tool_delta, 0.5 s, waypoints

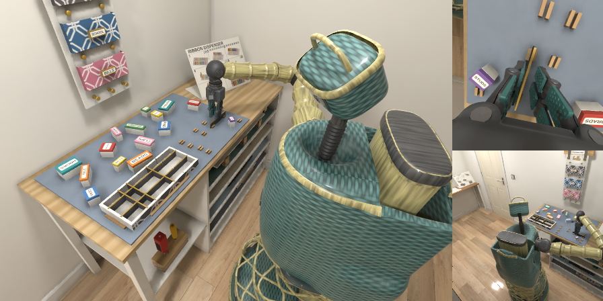R -34 692 1084, 0 100 0, -86 0 51, 20. Base. Camera 768, 2 66 75, 100 -3 0

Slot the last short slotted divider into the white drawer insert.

R499499530500500500480 B500500500
